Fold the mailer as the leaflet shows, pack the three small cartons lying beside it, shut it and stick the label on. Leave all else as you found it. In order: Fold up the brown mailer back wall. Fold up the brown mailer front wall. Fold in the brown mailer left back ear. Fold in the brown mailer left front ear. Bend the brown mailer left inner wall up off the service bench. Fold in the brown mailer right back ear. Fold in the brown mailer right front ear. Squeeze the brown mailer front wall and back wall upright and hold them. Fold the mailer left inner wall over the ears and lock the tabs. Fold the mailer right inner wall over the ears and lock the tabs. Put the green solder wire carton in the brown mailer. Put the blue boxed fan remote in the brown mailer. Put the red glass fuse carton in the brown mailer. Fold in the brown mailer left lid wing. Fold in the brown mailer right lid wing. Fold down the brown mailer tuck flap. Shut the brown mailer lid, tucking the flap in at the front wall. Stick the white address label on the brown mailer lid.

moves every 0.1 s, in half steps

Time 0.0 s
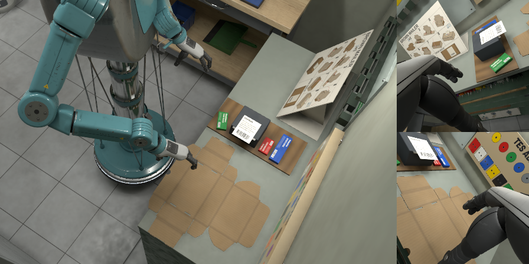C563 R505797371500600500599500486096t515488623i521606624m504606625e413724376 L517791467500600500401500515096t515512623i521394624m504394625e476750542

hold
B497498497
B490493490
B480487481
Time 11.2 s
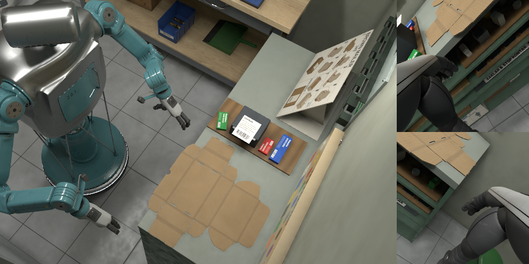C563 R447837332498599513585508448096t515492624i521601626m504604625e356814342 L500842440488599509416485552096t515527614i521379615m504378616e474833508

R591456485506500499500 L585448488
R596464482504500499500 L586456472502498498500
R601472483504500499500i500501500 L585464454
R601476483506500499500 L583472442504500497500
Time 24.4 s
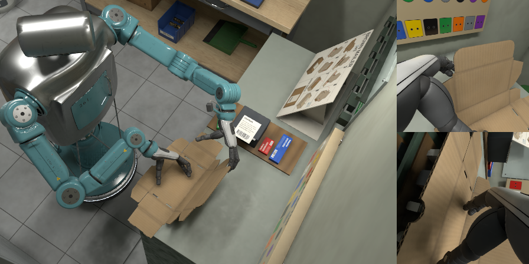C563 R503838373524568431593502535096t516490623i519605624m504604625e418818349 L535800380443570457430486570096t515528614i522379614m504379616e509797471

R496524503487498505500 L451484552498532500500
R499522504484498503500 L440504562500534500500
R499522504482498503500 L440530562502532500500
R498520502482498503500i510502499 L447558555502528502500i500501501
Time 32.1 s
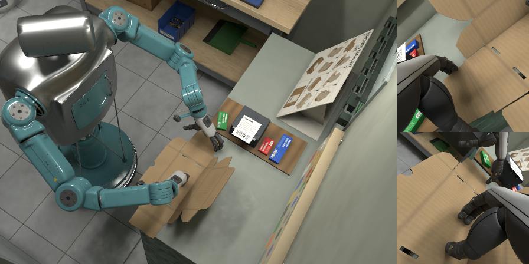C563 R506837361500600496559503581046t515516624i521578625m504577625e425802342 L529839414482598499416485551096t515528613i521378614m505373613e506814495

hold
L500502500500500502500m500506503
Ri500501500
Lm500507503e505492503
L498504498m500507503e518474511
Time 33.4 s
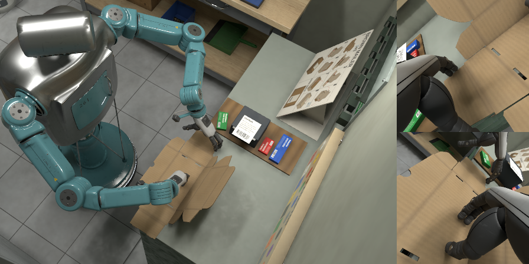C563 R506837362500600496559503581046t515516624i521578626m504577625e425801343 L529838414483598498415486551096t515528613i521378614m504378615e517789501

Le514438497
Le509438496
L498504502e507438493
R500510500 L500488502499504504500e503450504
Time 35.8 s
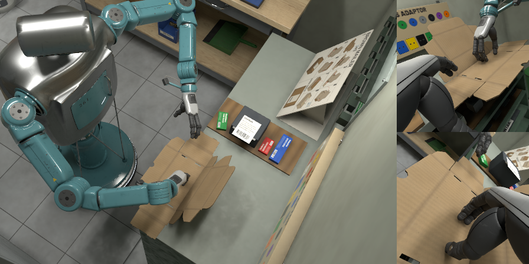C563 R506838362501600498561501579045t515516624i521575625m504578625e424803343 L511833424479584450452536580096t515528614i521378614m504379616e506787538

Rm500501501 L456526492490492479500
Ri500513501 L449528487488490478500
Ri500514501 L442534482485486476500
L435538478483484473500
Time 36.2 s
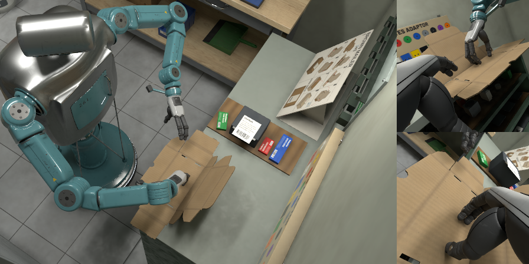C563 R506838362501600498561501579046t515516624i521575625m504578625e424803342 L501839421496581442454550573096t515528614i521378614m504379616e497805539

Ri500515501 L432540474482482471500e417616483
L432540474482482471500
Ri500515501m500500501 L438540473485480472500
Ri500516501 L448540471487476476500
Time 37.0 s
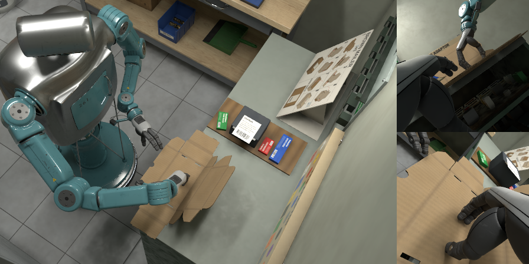C563 R506838362501600498561501579046t515516624i521576626m504579626e424803342 L480854409544563436455577545096t515528614i521378614m504379616e454842524

Rm501498500 L479542465494466487500
L485542464496464491500
L493530473497474494500
Ri500518500
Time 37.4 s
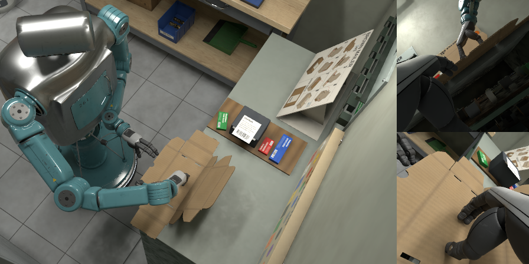C563 R506838362501600498561501579046t515516624i521576626m505578626e424803342 L477861403563556446452582531096t515528614i521378614m504379616e441846509

Rm500498499 L502504498
L502502500502500502500
Rm500498499
Rm499500500
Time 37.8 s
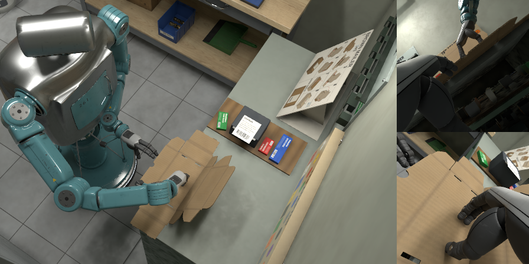C563 R506838362501600498561501579045t515516624i521577625m505576625e424803342 L477862402563557447452582531096t515528614i521378614m504379616e441846508

L507502495t501505497i500496497m500496497
L512506475500498500500t501508494i500492493m500491493
Ri500518499m500501500 L517504458
L517496458500498502500t500504496
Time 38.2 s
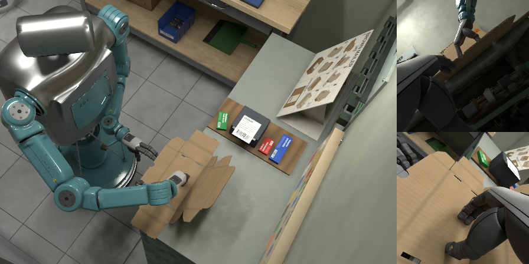C563 R506838362501600498561501579046t515516624i521577625m504577625e424803342 L478862398564557448452582530096t516534609i521372609m504372610e441847503

L515484469503498504500t500502497m500497497
Ri501516500 L511464482503498506500
Ri502513501 L510450488506500509500
Rt500503500i502504501 L511444492508500513500m503496499
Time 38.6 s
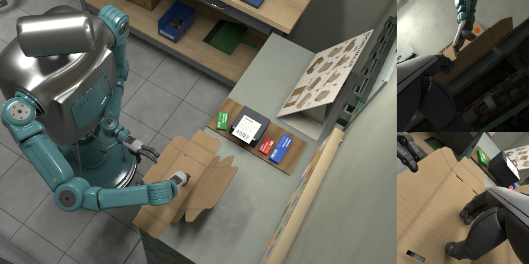C563 R506838362502600497562501579050t515516624i520584625m504578625e424803342 L480856394563559450448580530096t516536606i521371607m502373609e439847500

Rt501508499i501495501m500498500 L516444489511502514500m503495498
Rt501514498i501489499m500496499 L523448483511502516500m503494497e491498471
Rt501515497i501488499m500495499 L530454478513500518500m503495497e512500457
Rt499494501i502496501m500501501 L533462469514500520500i500498498m502494496e536500444
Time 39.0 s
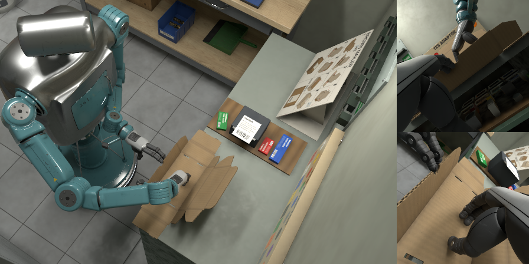C563 R507838363502600498562500579034t516528623i520580624m504574624e424803343 L484847392555570455439571536096t516536606i521372608m505372609e437847494

Ri502497501m500503501 L535474461514500522500i500497498e552496440
Rt499487502i502497501 L537492457515500524500m501492496e557490436
Ri502496501 L535506461514502522500e553488445
Rt500496500i502495501m500501500 L522508476509502515500i500501500e535492469
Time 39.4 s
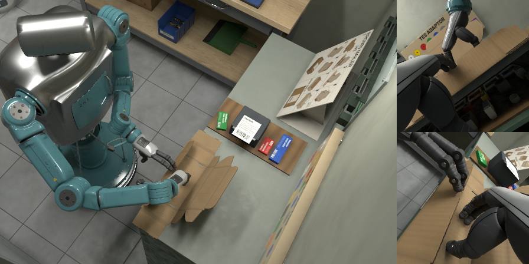C563 R507838363502600498562501578045t515518624i520580625m504577625e424803343 L490844384543581461430557542096t516536606i521369606m505367606e448845482

Ri502494501m500501500 L506498501506502509500m501499500e524498496
Rt500499500i502494501 L486478533505510513500m500502502e543500523
Ri503493501 L480460559506518519500m499504503e554502541
L496454566502524524500m499504502e568496550
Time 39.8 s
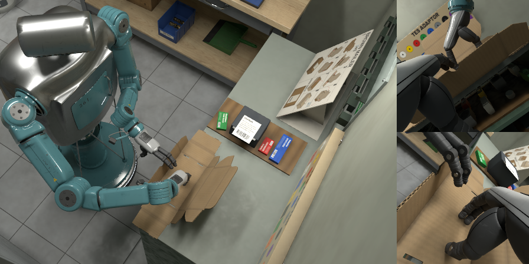C563 R507838363502600498562500578048t515516624i521579626m504578625e424803343 L488840390533586461428549549096t516536606i521371606m505366606e456845485

L516458564499526527500m499503502e591486560
Ri502493500 L534460561495526529500m499502501e600474565
R489532498 L545464559494524532500e586470567
Ri502492499 L555468557492520534500
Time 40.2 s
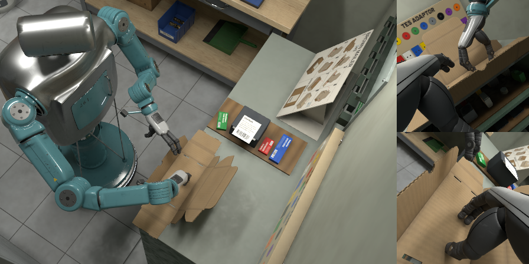C563 R507838363503600498562500578047t515516624i521579626m504578625e424803343 L492831403507589455429537561096t516536606i521371606m504369608e474841499

L563470553492516536500
L564476547490510536500
Ri502492499 L564482539488502535500
L562490529486492535500
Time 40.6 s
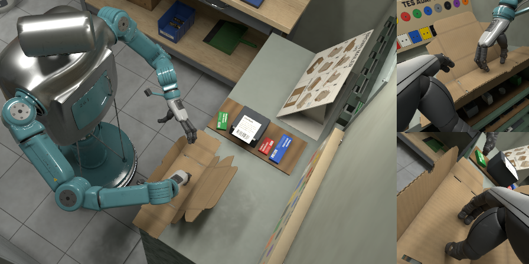C563 R507838363503600498562500578047t515516624i521578625m504578625e424803343 L504826413482584449427523564096t516536606i521371606m504369608e483835511

L563496521486486533500
Rt500501500i501492500 L559502513486482533500
L554510504485480531500
L543526488483478528500
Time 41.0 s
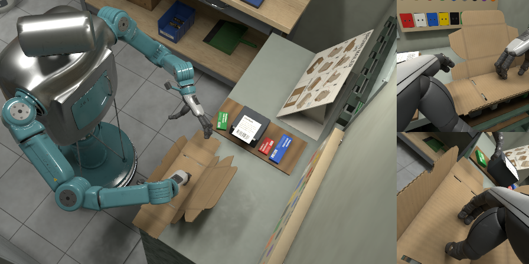C563 R507838363502600498562500578047t515516624i521578625m504578625e424803343 L516825416470572437416511553096t516536606i521371606m504369608e483834513

L533540471484474525500
L525550459484472523500
Ri501491500 L519550460485474519500
L510532476
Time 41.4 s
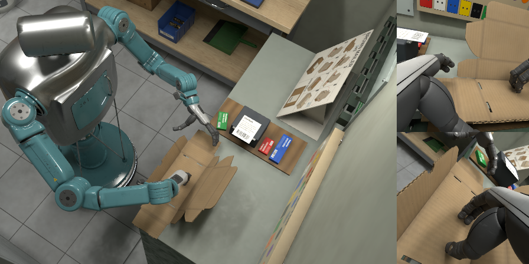C563 R507838363502600498562500578046t515516624i521578625m504578625e424803343 L522833409472558424407501535096t516536606i521371606m504369608e474840506

hold
L502500498500500500500
hold
hold
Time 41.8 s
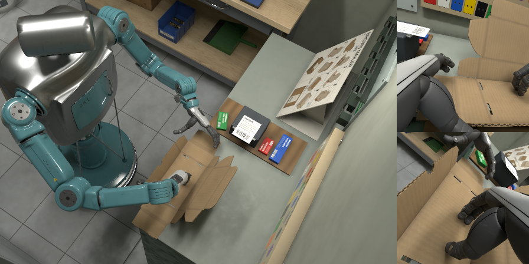C563 R507838363502600498562500578046t515516624i521578626m504578625e424803343 L523835408472557423406500534096t516536606i521371606m504369608e473840505

L510504490500494500500
L525508481500488500500
L536510473500490500500
L539506468
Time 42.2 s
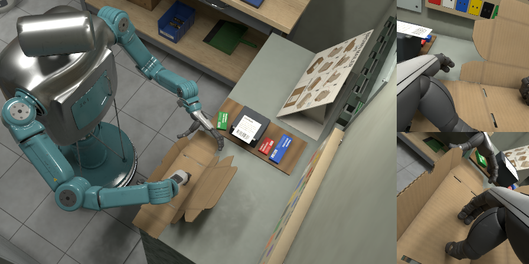C563 R507838363502600498562500578046t515516624i521577626m504578625e424803343 L528836404477557421404500528096t516537606i521371606m504369608e473841501

Ri501491499 L531504470502504500500
L521502470500512500500
L509500474500520500500
L500498476500528500500t499500500
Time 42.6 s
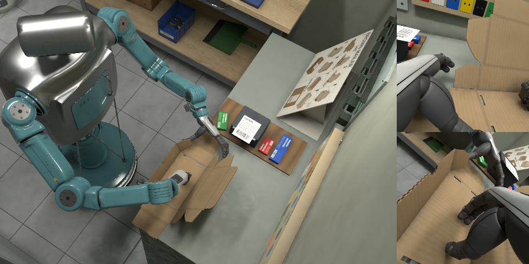C563 R507838363502600498562500578046t515516624i521577625m504578625e424803343 L531836399468557424408500538096t515537606i521371606m504369608e480837497

L489496484502528500500
L478496492500526500500
L481496497500516500500
L491500498
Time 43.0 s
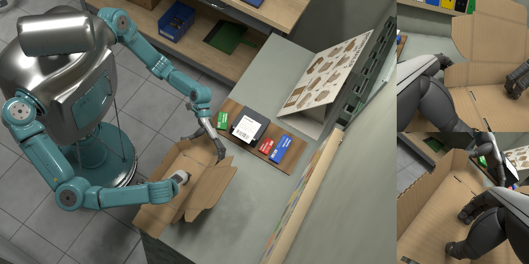C563 R507838363502600498562500578046t515516624i521577625m504578625e424803343 L527835398458557430414500552096t514537606i521370606m504369608e485834497

L497500496500502500500t501500500i500500501
Ri501492500
hold
Lm500504503
Ri501493500 Lm500510508
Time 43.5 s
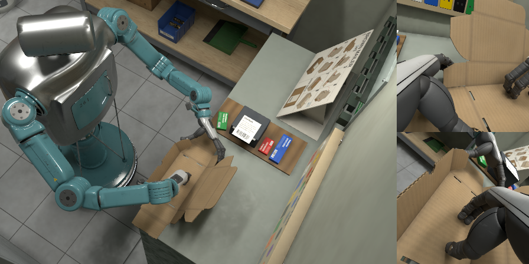C563 R507838363502600498562500578046t515516624i521577625m504578625e424803343 L527835397457557430415501552096t514537606i521369606m504371609e485834497

Lm500512510
Lm500512509
Lm500512508
Lt501498502i500502501m500500499
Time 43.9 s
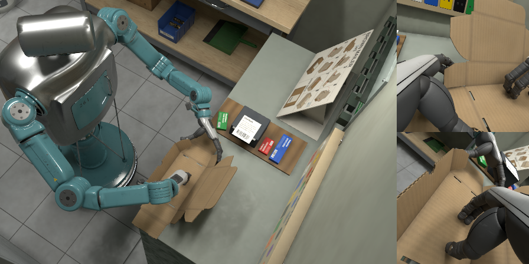C563 R507838363502600498562500578046t515516624i521577625m504578625e424803343 L527835397457557430415501552096t515537606i521370607m504385620e485834497

Lt501487509i500509505m500500498
Lt501476514i500516508m500503498
Lt501472514i500519509m500510501
Li500515507
